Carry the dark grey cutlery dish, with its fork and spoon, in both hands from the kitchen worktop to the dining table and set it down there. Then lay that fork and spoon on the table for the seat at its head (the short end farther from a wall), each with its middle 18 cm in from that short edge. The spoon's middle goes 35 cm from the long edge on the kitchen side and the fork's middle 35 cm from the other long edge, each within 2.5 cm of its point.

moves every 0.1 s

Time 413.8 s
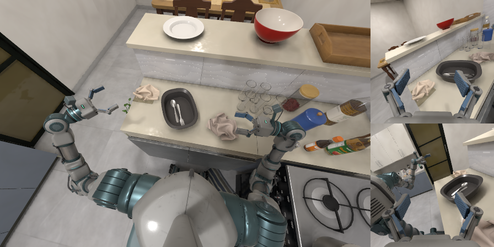C564 R549619313403507524525534591096e595682257 L409613344574506567562533429096e371669255

R501499499500500500464 L501498499500500500464
R499500501500501499500 L504499503502497506500
R497503504499502498500 L508501511504493515500
R496505506498503497500 L515503522508490526500
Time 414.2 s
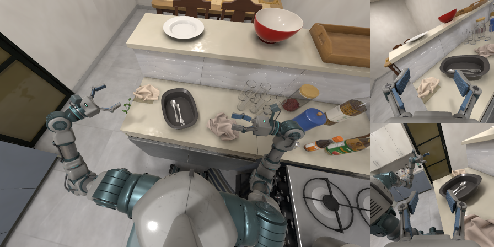C564 R549620315404509525527534590065e595682257 L411613346570512571561541433095e369667256

R495507509497504496500 L521505534514487535500
R492509512496505494500 L524506538520488541500
R491511514496506493500 L524506535523492542500
R489512516495506493500 L521506529526496542500
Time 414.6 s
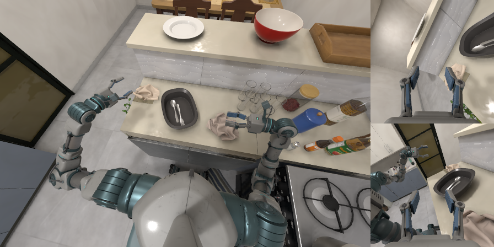C564 R544625321407520532537537585060e596680258 L421617364544524587527588462060e361652262

R488513516495507493500 L516505522527499541500e491476510
R488513517495507492500 L515505517528502540500e494480507
R489513517495507492500 L518504514529505540500
R489513517495507492500 L525506511530512536500
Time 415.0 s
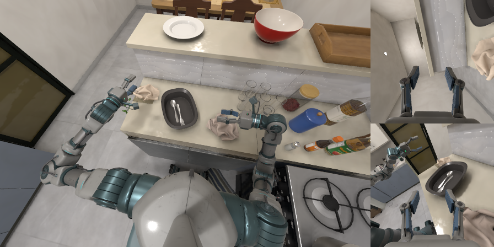C564 R539631329414533539550538578060e597678261 L429619371538509592470595503060e358643266

R489514517495507492500 L534511510530520530500
R489512516495507493500 L535514505528526520500
R491510513496506494500 L527512498523529509500
R492509512497506494500 L520510493519531504500e497473516
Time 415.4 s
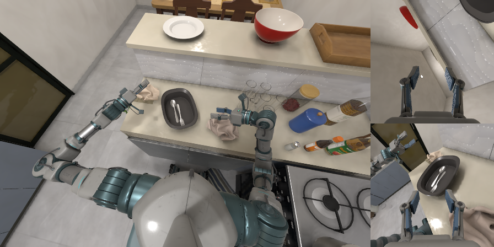C564 R534637336422544544560538570060e597675265 L442625373569489571459576551060e357637269

R491510513496506493500 L512509486521531508500e499472519
R490512516495507493500 L506512478527531516500e501482517
R489512516495507493500 L505516476530527524500
R489513516495507492500 L509522478531522530500
